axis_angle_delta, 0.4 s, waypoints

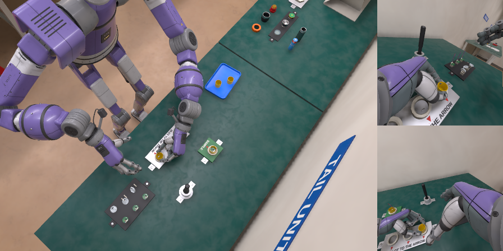R 434 -276 173, 32 52 -79, 85 -52 0, 96, tips 15 -12 123, 21 106 124, 4 106 125, -13 107 122. L 482 -193 36, -38 -67 -64, -87 50 0, 12, tips 16 -28 124, 15 -66 125, 7 -44 63, -10 -42 56. Base. Camera 722 -396 1128, -20 32 -93, 78 63 5

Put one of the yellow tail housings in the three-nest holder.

right position: 0.1 0.0 0.0; rotation: -0.38 -0.92 0.13 0.5; thumb: 0.0 0.0 0.0; index: 0.0 0.0 0.0; ring: 0.0 0.0 0.0
left position: 0.0 0.0 -0.2; rotation: 0.95 0.29 -0.06 0.2; gripper: 1.4; thumb: 0.0 0.1 0.0; index: 0.0 -0.1 0.0; middle: 0.0 0.0 0.0; ring: 0.0 0.0 0.0
base: 0.0 0.1 0.0
